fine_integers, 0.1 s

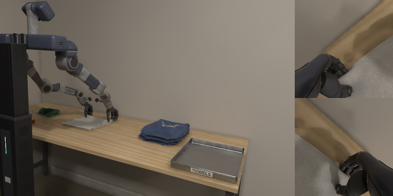R 682 -114 16, -5 0 -100, 100 3 -5, 35, tips 15 21 124, 21 72 125, 4 70 125, -13 70 122, -28 73 109. L 683 121 16, -4 0 -100, -100 3 4, 34, tips 15 -21 125, 21 -70 125, 4 -70 125, -12 -68 122, -28 -72 109. Base. Camera -1011 -1243 607, 89 42 -19, 43 -90 5
68190,-11398,1593,-21650,-22290,509,3514,1524,2103,12448,2117,7209,12545,396,7024,12504,-1287,7007,12171,-2777,7337,10935,68255,12149,1588,21617,-22340,-441,3438,1470,-2054,12469,2084,-7029,12533,389,-6955,12514,-1224,-6845,12196,-2778,-7236,10909,0,0,0

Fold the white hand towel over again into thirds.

67805,-11428,1321,-21646,-22273,576,2744,1527,2518,12446,2117,6690,12543,396,6573,12504,-1287,6503,12171,-2777,6825,10935,67913,12246,1274,21621,-22336,-453,2528,1470,-2608,12469,2085,-6527,12534,389,-6450,12515,-1225,-6239,12197,-2778,-6724,10908,-2,1,0
